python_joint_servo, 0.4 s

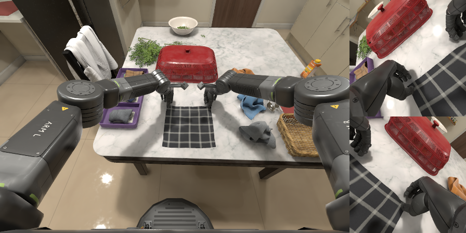R joints 81 23 -115 56 83 -36 36, 624 -176 26, -17 3 -99, 98 13 -16, 21, tips 15 29 125, 21 64 126, 4 65 126, -13 66 121, -28 67 109. L joints 77 5 -107 45 73 -43 45, 627 27 26, -16 -3 -99, -98 14 16, 20, tips 15 -29 124, 21 -64 125, 4 -65 125, -13 -66 121, -27 -67 109. Torso joints 319. Base. Head 0 52. Camera 80 -1 642, 60 0 -80, 0 -100 0
right.servo_j([1.420, 0.409, -1.999, 0.979, 1.452, -0.625, 0.635])
right.gripper.move(0.021)
right.move_thumb(0.015, 0.029, 0.125)
right.move_index(0.021, 0.064, 0.126)
right.move_middle(0.004, 0.065, 0.126)
right.move_ring(-0.013, 0.066, 0.121)
right.move_little(-0.028, 0.067, 0.109)
left.servo_j([1.342, 0.086, -1.865, 0.779, 1.280, -0.758, 0.794])
left.gripper.move(0.020)
left.move_thumb(0.015, -0.029, 0.124)
left.move_index(0.021, -0.064, 0.125)
left.move_middle(0.004, -0.065, 0.125)
left.move_ring(-0.013, -0.066, 0.121)
left.move_little(-0.027, -0.067, 0.109)
torso.move(0.319)
base.move(0.000, 0.000, 0.000)
head.move(0.001, 0.906)

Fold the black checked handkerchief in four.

right.servo_j([1.523, 0.497, -2.094, 1.203, 1.194, -0.535, 0.954])
right.gripper.move(0.028)
right.move_thumb(0.015, 0.026, 0.125)
right.move_index(0.021, 0.069, 0.126)
right.move_middle(0.004, 0.069, 0.126)
right.move_ring(-0.013, 0.069, 0.121)
right.move_little(-0.028, 0.071, 0.109)
left.servo_j([1.438, 0.199, -1.951, 1.072, 1.060, -0.721, 1.120])
left.gripper.move(0.028)
left.move_thumb(0.015, -0.025, 0.124)
left.move_index(0.021, -0.069, 0.125)
left.move_middle(0.004, -0.069, 0.125)
left.move_ring(-0.013, -0.070, 0.122)
left.move_little(-0.027, -0.072, 0.109)
head.move(-0.001, 0.904)
